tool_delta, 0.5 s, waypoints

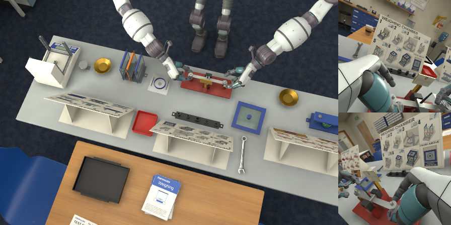R 9 1842 909, 81 59 2, -1 4 -100, 8, tips 23 38 153, 24 76 155, 9 55 78. L 218 1809 853, -81 58 10, 11 -3 99, 26, tips 21 -26 153, 22 -90 154, 9 -54 93. Base. Camera 1933, -6 94 34, 100 6 0

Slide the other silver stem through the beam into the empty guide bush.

R503500498500500500501t500499500i500501500m500500500 L500500500501501500501t500500500i500500500m500500500 B500500500
